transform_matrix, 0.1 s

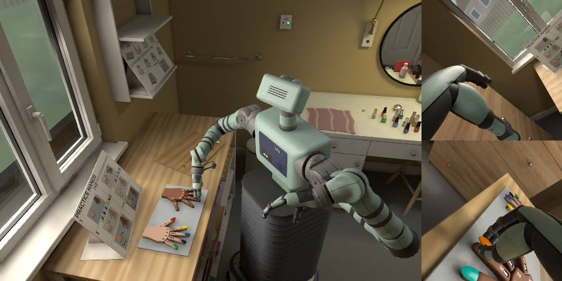R 354 -210 822, 2 3 -100, 61 79 3, 10, tips 13 27 105, 17 50 105, 4 50 106. L 355 363 1250, 38 -18 -91, -82 38 -42, 81, tips 13 10 103, 18 -89 104, 3 -90 105. Base. Camera 783 802 1930, -37 -73 -58, -88 47 -3
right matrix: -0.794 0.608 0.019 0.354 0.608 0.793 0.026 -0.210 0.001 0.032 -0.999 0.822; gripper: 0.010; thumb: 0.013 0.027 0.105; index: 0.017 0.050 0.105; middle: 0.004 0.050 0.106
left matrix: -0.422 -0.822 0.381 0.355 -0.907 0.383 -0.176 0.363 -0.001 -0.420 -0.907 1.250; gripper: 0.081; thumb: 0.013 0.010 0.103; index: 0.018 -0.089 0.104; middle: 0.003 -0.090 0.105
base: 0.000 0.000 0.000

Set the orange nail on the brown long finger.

right matrix: -0.799 0.601 0.018 0.354 0.601 0.799 0.026 -0.211 0.002 0.031 -1.000 0.815; gripper: 0.000; thumb: 0.013 0.032 0.103; index: 0.018 0.047 0.104; middle: 0.004 0.048 0.105
left matrix: -0.422 -0.823 0.381 0.355 -0.907 0.384 -0.176 0.363 -0.002 -0.420 -0.908 1.250
